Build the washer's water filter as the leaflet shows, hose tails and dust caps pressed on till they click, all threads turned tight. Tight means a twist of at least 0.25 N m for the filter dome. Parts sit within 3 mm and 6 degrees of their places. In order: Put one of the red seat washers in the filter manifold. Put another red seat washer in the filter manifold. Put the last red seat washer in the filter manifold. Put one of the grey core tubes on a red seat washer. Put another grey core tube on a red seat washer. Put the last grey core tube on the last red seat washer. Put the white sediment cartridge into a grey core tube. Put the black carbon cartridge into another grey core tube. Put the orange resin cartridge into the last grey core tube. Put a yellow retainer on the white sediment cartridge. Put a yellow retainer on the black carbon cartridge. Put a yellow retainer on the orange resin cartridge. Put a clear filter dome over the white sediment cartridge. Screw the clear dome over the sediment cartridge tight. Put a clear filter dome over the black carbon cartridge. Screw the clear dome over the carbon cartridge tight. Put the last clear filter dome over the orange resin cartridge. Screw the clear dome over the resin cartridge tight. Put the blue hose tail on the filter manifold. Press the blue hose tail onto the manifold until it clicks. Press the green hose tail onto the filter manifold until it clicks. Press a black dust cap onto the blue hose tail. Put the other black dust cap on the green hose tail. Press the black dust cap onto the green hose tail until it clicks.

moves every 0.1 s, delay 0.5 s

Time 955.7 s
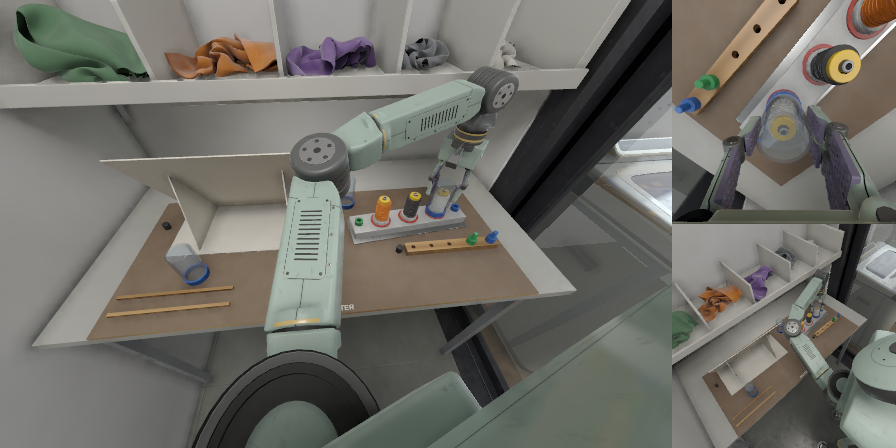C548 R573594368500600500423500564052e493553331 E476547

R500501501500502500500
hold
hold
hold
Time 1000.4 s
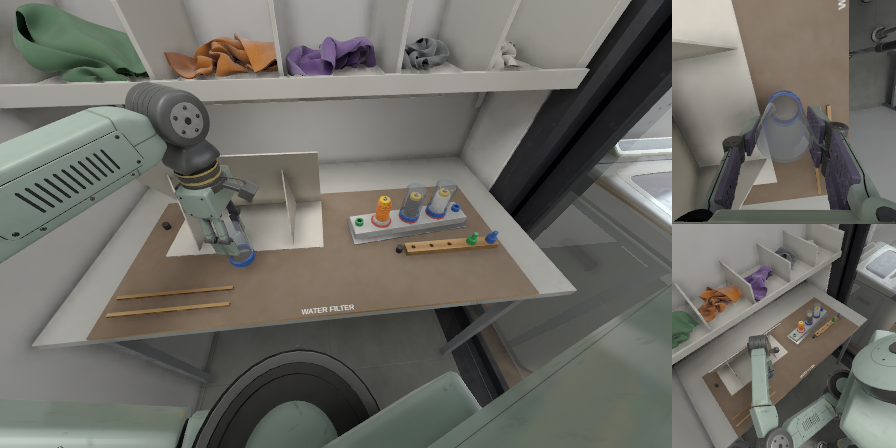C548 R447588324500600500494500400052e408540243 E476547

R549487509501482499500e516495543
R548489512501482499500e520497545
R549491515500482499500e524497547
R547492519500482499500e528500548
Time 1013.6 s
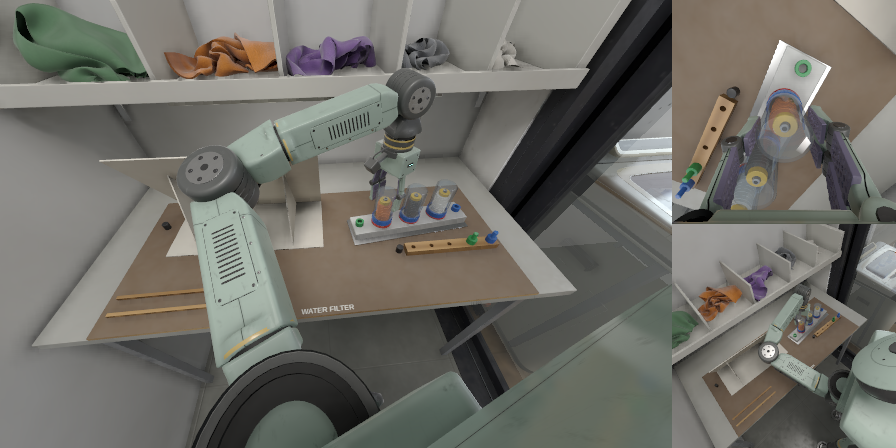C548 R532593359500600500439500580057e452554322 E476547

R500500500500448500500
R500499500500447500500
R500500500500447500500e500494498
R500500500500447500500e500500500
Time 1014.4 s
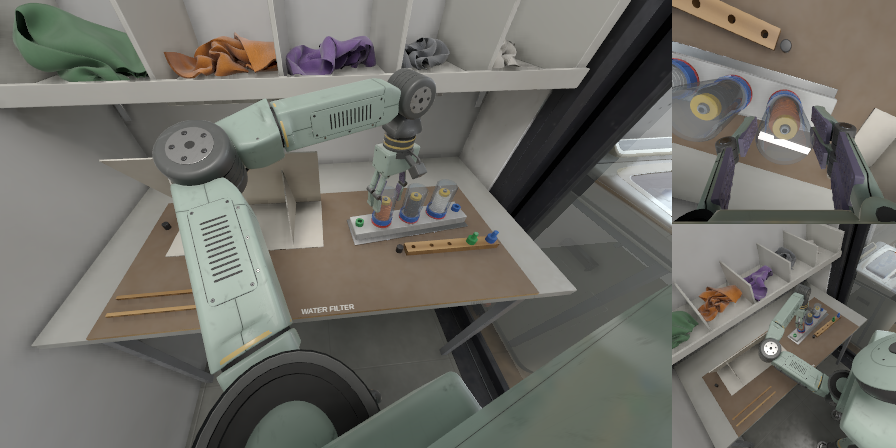C548 R531593359500600500416500446062e452542318 E476547

R500499500500447500500e500501500
R500500500500447500500e500500500
R500500500500447500500e499502501
R500500499500446500500
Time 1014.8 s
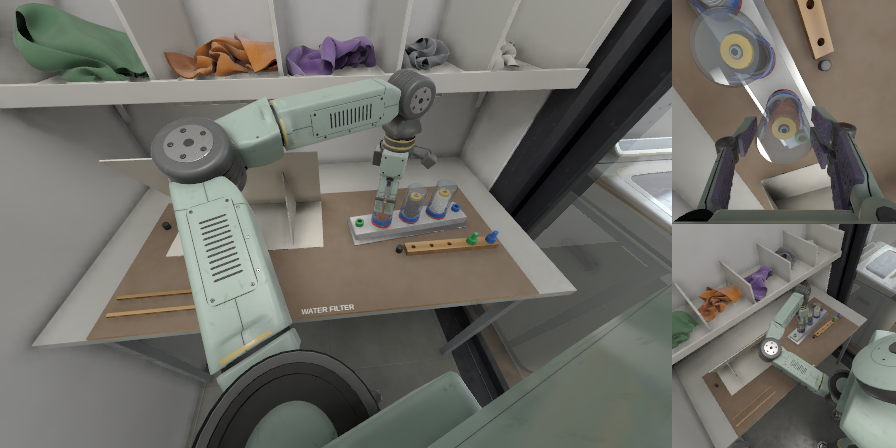C548 R531593359500600500478500402062e452542318 E476547

R500500500500446500500e501499500
R500500500500446500500e500502501
R500501500500447500500e500500500
R500500500500446500500e500502501
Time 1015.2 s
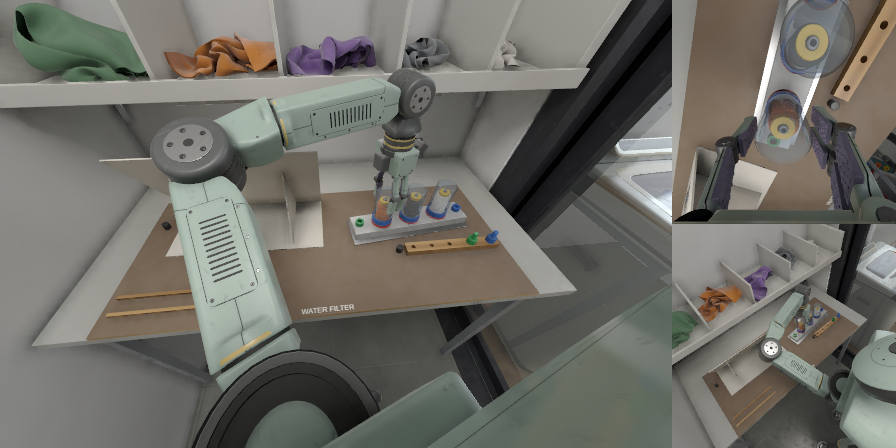C548 R531593359500600500555500416062e452542317 E476547

R500500500500447500500
R500500500500447500500e500503501
R500500500500448501500e501502501
R500500500500451500485
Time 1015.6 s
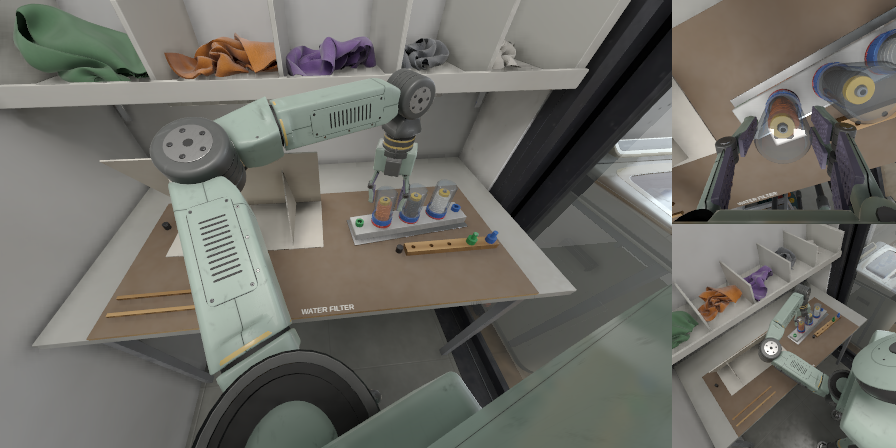C548 R531593359500600500598500481062e452542317 E476547

R500500500500467500500e500495498
R500500499500484500500e500503502
R500500500500495500500
hold
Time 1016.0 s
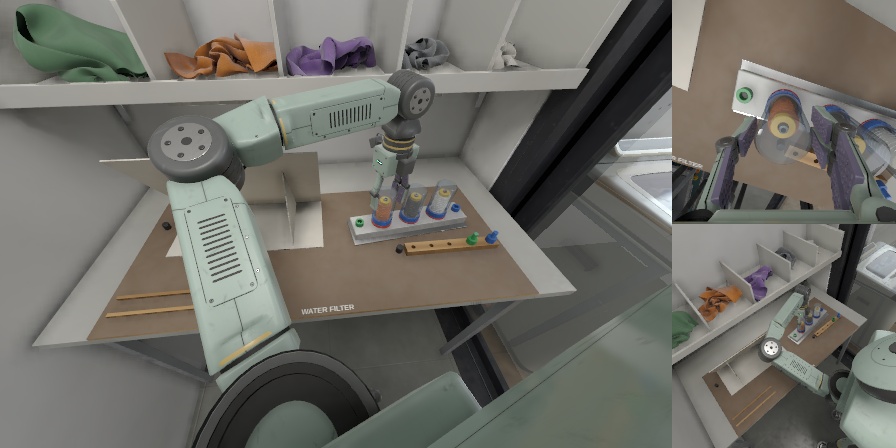C548 R531593359500600500582500557062e452542317 E476547

hold
R500502500500508500494
R500503500500517500500
R500504500500532500500
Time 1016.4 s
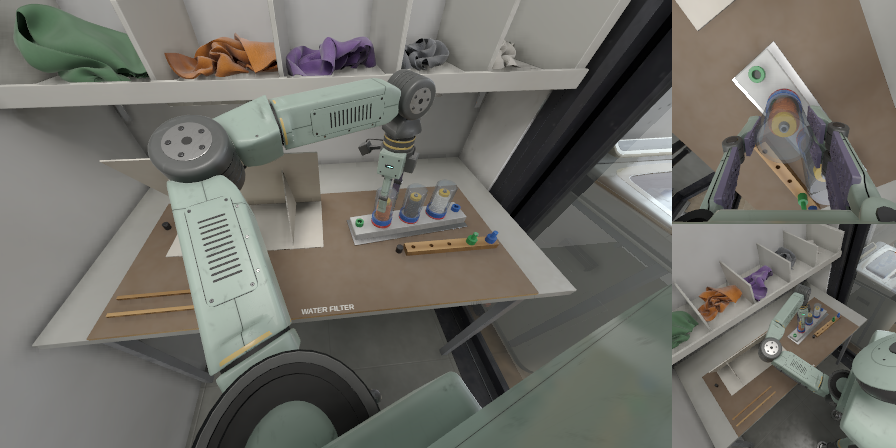C548 R532594359500600500545500590053e452541317 E476547

R500504500500546500500
R500504500500552500500
R500504500500554500500e500519507
R500503501500554500500
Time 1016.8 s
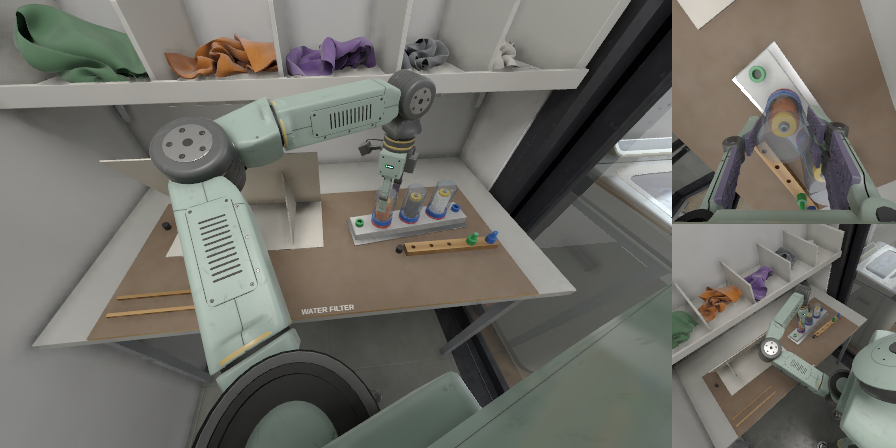C548 R531594359500600500547500588053e452542317 E476547

R500503501500554500500
R501503501500554500500e501502501
R501503501500554500500
R501503501500554500500
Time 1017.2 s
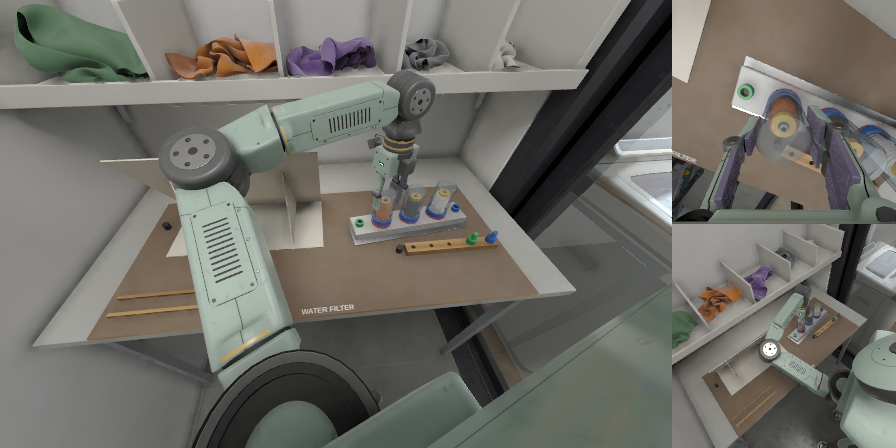C547 R531594359500600500588500547052e451546319 E476547

R501503501500553500500e500500500
R501503500500554500500e501495499
R501503500500553500500
R502503500500554500500e501501501
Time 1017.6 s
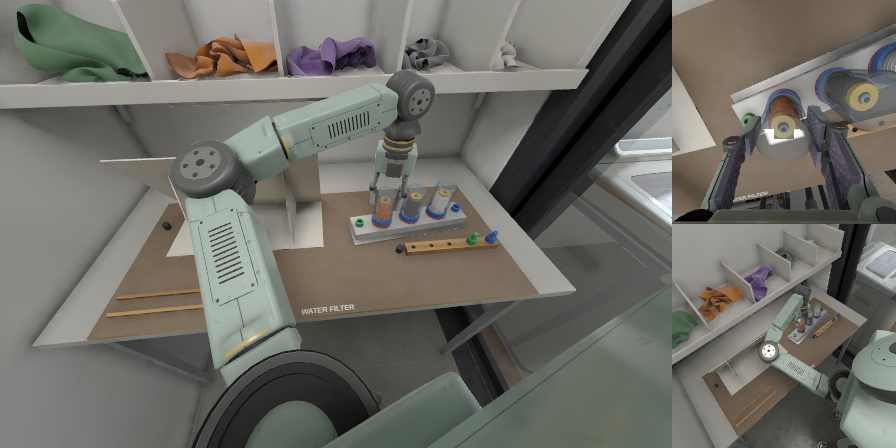C548 R531594359500600500596500471052e451551321 E476547

R502503500500554500500e501498500
R502502500500554500500
R502502500500553500500e501505502
R502502499500555500500e500497499
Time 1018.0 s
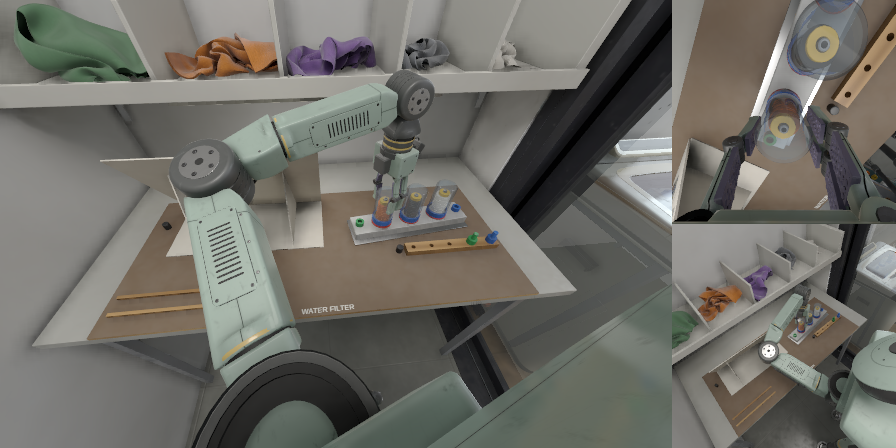C547 R531594359500600500548500412052e451551321 E476547

R502502499500554500500
R502502499500555500500e501502501
R501502499500553500500e500496499
R501502499500553500500
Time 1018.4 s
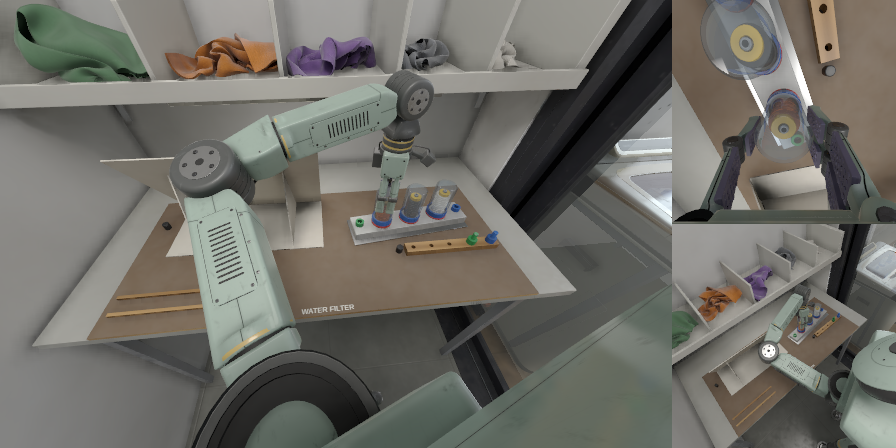C547 R531594359500600500472500404052e451552321 E476547

R501502499500554500500e500504501
R501502499500554500500e500497499
R501502499500554500500
R501502499500553500500
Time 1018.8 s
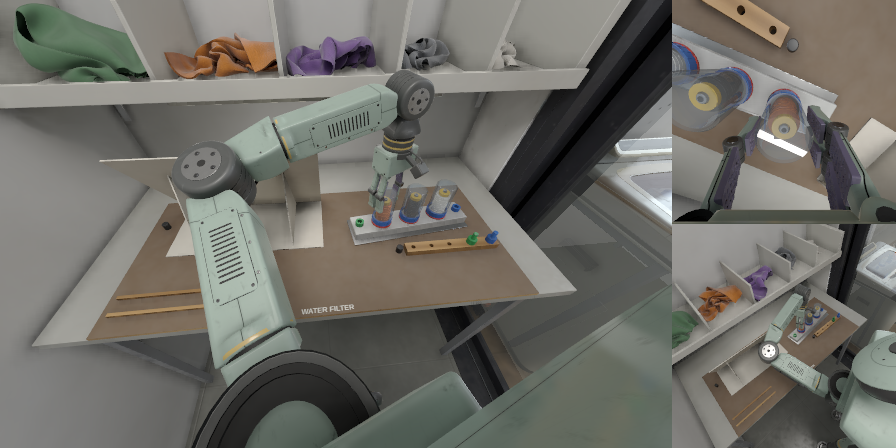C548 R531594359500600500412500453052e452552321 E476547

R500501499500550500500
R500501499500532500500
hold
R500501499500503500500
